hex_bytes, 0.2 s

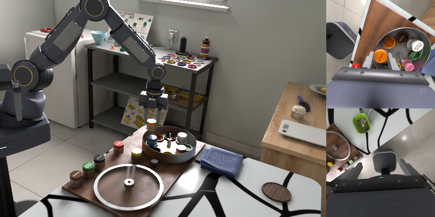R -369 327 583, 0 100 0, -85 0 -53, 110. L -1 546 1055, -1 100 0, 99 1 -13, 39. Base. Camera 655, 4 42 91, 100 -9 0

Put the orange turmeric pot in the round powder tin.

8017FB80180080080000089F91792C800800800B0C800800800
